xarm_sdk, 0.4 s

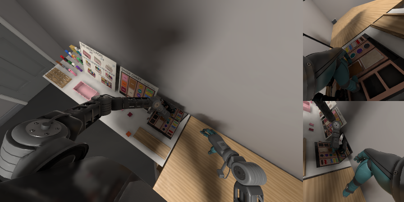R 379 -233 264, 0 1 -100, 70 71 1, 96, tips 15 -12 123, 21 106 124, 4 106 125, -13 107 122. L 421 54 6, 1 0 -100, -1 100 0, 28, tips 15 -17 106, 17 -77 107, 7 -44 63, -10 -43 56. Base. Head 35 69. Camera 206 32 896, 30 21 -93, 57 -82 0
right.set_servo_cartesian([379.2, -233.3, 263.7, 179.5, -0.3, 135.2])
right.set_gripper_position(850)
right.move_thumb(15.0, -12.1, 123.1)
right.move_index(21.1, 105.7, 124.2)
right.move_middle(4.0, 106.4, 125.3)
right.move_ring(-12.5, 106.7, 121.6)
left.set_servo_cartesian([420.9, 54.1, 6.0, -179.8, 0.6, -179.2])
left.set_gripper_position(248)
left.move_thumb(15.4, -17.1, 106.5)
left.move_index(16.8, -76.6, 107.2)
left.move_middle(6.7, -43.7, 62.9)
left.move_ring(-10.1, -42.6, 56.0)
base.move(0.0, 0.0, 0.0)
head.move(34.9, 68.8)

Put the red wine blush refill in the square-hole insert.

right.set_servo_cartesian([378.8, -233.1, 263.7, 179.5, -0.3, 135.2])
right.move_thumb(14.9, -12.0, 123.1)
right.move_index(21.1, 105.6, 124.2)
right.move_ring(-12.6, 106.7, 121.6)
left.set_servo_cartesian([420.5, 55.9, 15.2, -179.9, 0.6, -179.2])
left.set_gripper_position(258)
left.move_thumb(16.4, -16.7, 106.6)
left.move_index(16.8, -77.2, 107.3)
left.move_middle(6.7, -43.7, 68.9)
left.move_ring(-10.1, -41.6, 61.0)
base.move(0.0, -0.1, 0.0)
